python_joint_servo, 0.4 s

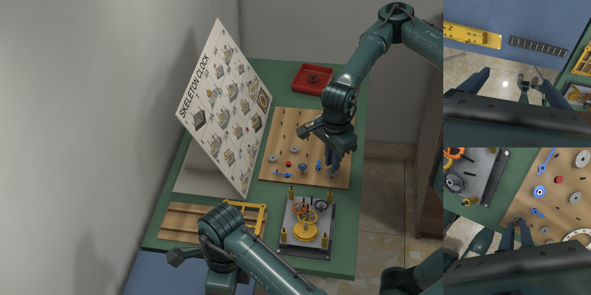R joints 89 54 -98 124 -95 84 -153, 367 -193 62, 0 0 -100, 70 -72 0, 14. L joints 97 51 -88 85 94 -98 34, 515 307 173, 0 0 -100, 0 -100 0, 110. Torso joints 339. Base. Camera 323 913 1139, 21 -70 -68, -97 -22 -7
right.servo_j([1.550, 0.935, -1.705, 2.162, -1.664, 1.458, -2.678])
right.gripper.move(0.014)
left.servo_j([1.688, 0.893, -1.533, 1.487, 1.633, -1.704, 0.600])
left.gripper.move(0.110)
torso.move(0.339)
base.move(0.000, 0.000, 0.000)

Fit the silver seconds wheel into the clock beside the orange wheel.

right.servo_j([1.533, 0.933, -1.715, 2.154, -1.685, 1.441, -2.704])
